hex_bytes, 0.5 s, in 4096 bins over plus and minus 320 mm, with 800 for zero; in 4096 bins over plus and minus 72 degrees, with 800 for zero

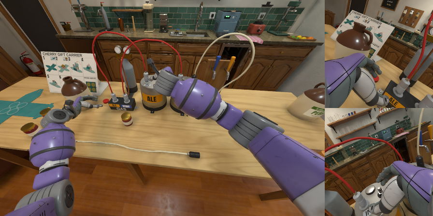R -31 285 507, -57 54 62, 71 -6 71, 57, tips 15 11 124, 24 83 125, 6 83 126, -10 40 66. L -381 433 469, 59 55 59, 68 7 -73, 56, tips 15 -12 124, 24 -83 125, 6 -83 125, -10 -41 66. Base. Head 0 46. Camera 543, 0 72 70, 100 0 0

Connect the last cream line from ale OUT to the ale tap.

6187616C18335C26DF69D80080080080080080080080080080080080072D8276CC7BB5F097569B800800800800800800800800800800800800800800800800800
